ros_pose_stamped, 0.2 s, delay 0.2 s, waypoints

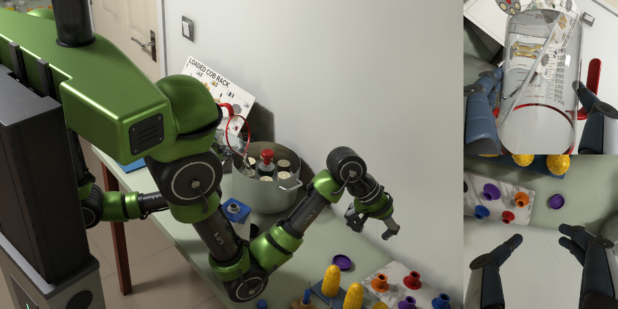R 524 -421 1065, 34 6 -94, -17 98 0, 58, tips 0 -38 146, 12 36 147, -12 37 146. L 553 133 1072, 87 48 -14, -7 38 92, 111, tips 0 60 146, 12 -65 147, -12 -71 147. Base. Camera -380 -765 1902, 61 55 -57, 69 -72 3
right_pose: {position: {x: 0.5237, y: -0.4206, z: 1.0651}, orientation: {x: -0.086, y: 0.981, z: 0.014, w: 0.174}}
right_gripper: {position: 0.0575}
right_thumb: {thumb_x: 0.0000, thumb_y: -0.0381, thumb_z: 0.1458}
right_index: {index_x: 0.0115, index_y: 0.0364, index_z: 0.1467}
right_middle: {middle_x: -0.0115, middle_y: 0.0366, middle_z: 0.1465}
left_pose: {position: {x: 0.5529, y: 0.1332, z: 1.0722}, orientation: {x: 0.255, y: 0.709, z: 0.493, w: 0.435}}
left_gripper: {position: 0.1110}
left_thumb: {thumb_x: 0.0000, thumb_y: 0.0602, thumb_z: 0.1461}
left_index: {index_x: 0.0115, index_y: -0.0648, index_z: 0.1468}
left_middle: {middle_x: -0.0115, middle_y: -0.0710, middle_z: 0.1469}
base: {forward: 0.0000, left: 0.0000, turn_left: 0.000}

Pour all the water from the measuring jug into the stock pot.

right_pose: {position: {x: 0.5236, y: -0.4203, z: 1.0651}, orientation: {x: -0.087, y: 0.981, z: 0.015, w: 0.172}}
right_gripper: {position: 0.0582}
right_thumb: {thumb_x: 0.0000, thumb_y: -0.0380, thumb_z: 0.1459}
right_index: {index_x: 0.0115, index_y: 0.0368, index_z: 0.1467}
right_middle: {middle_x: -0.0115, middle_y: 0.0375, middle_z: 0.1467}
left_pose: {position: {x: 0.5527, y: 0.1300, z: 1.0750}, orientation: {x: 0.271, y: 0.696, z: 0.513, w: 0.423}}
left_gripper: {position: 0.0968}
left_thumb: {thumb_x: 0.0000, thumb_y: 0.0384, thumb_z: 0.1475}
left_index: {index_x: 0.0115, index_y: -0.0417, index_z: 0.1498}
left_middle: {middle_x: -0.0115, middle_y: -0.0558, middle_z: 0.1514}
base: {forward: 0.0000, left: 0.0002, turn_left: 0.000}
